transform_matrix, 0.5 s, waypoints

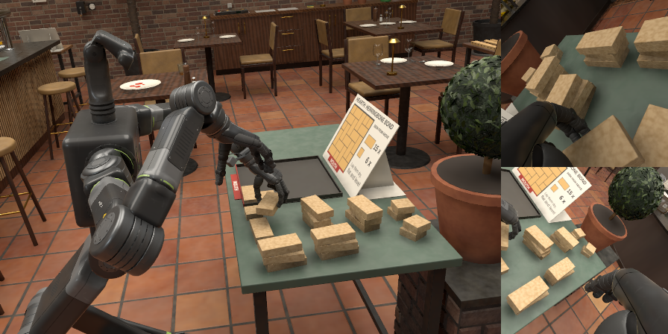R 332 -290 349, 0 0 -100, 94 35 0, 96, tips 15 -12 123, 21 106 124, 4 106 125, -13 107 122, -28 104 102. L 463 46 80, 0 1 -100, -85 52 1, 51, tips 15 -14 125, 24 -80 125, 7 -79 125, -10 -42 56, -22 -42 51. Base. Camera 198 -1231 783, 15 90 -41, 98 -19 -7
right matrix: -0.347 0.938 0.002 0.332 0.938 0.347 0.004 -0.290 0.003 0.003 -1.000 0.349; gripper: 0.096; thumb: 0.015 -0.012 0.123; index: 0.021 0.106 0.124; middle: 0.004 0.106 0.125; ring: -0.013 0.107 0.122; little: -0.028 0.104 0.102
left matrix: -0.523 -0.852 -0.003 0.463 -0.852 0.523 0.007 0.046 -0.004 0.006 -1.000 0.080; gripper: 0.051; thumb: 0.015 -0.014 0.125; index: 0.024 -0.080 0.125; middle: 0.007 -0.079 0.125; ring: -0.010 -0.042 0.056; little: -0.022 -0.042 0.051
base: 0.000 0.000 0.000

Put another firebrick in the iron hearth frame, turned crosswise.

right matrix: -0.347 0.938 0.002 0.332 0.938 0.347 0.005 -0.290 0.004 0.004 -1.000 0.349
left matrix: -0.931 -0.365 0.001 0.530 -0.365 0.931 -0.004 0.145 0.001 -0.004 -1.000 0.086; gripper: 0.036; thumb: 0.017 -0.045 0.117; index: 0.023 -0.065 0.123; middle: 0.006 -0.061 0.121; ring: -0.011 -0.042 0.056; little: -0.021 -0.042 0.052
